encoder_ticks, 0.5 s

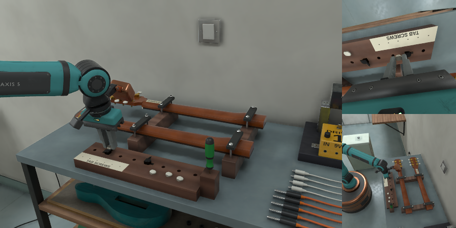R joints 33 1 101 5 69 -35, 603 -334 81, 17 -1 -99, 0 100 -1, 18. Base. Camera -72 -845 555, 83 37 -42, 39 -92 -4
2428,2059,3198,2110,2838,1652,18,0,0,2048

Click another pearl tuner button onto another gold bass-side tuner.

2325,2104,3104,2090,2874,1777,12,0,0,2048
